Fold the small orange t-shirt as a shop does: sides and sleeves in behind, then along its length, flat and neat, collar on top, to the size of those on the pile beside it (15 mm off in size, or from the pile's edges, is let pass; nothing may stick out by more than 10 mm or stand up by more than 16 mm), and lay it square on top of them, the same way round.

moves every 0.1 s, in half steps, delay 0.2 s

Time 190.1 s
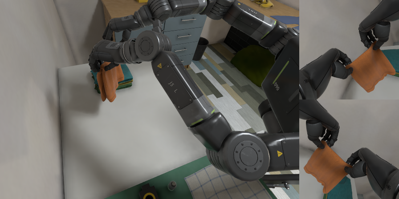C550 R469586383461592490410460485004t517539624i521558625m504557625r488552621l472554609e578556433 L466586355464591518585540466005t514461623i521441625m504441625r488446621l473444609e552580281

L502498500
hold
R504498497 L502498498
hold
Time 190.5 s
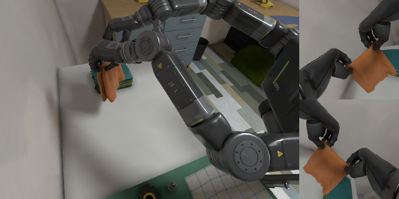C550 R469586383461591490410460484004t517539624i521558625m504557625r488552621l472554609e578556434 L466586355464591518585540466005t514461623i521441625m504441625r488446621l473444609e552580281

hold
hold
R502496500
B501498501
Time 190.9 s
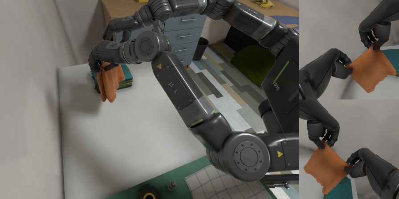C550 R469586383461591490410460484004t517539624i521558625m504557625r488552621l472554609e578556434 L466586354464591518585540466005t514461623i521441625m504441625r488446621l473444609e552580281

B502492504
B505484509
B508475514
B511467518
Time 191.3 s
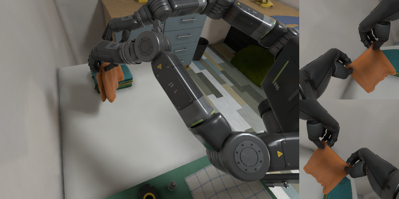C550 R469586383461592490410460484004t517539624i521558625m504557625r488552621l472554609e577556434 L466586354464591518585541467005t514461623i521441625m504441625r488446621l473444609e552580281

B513460522
B515454526
B517448529
B519442532
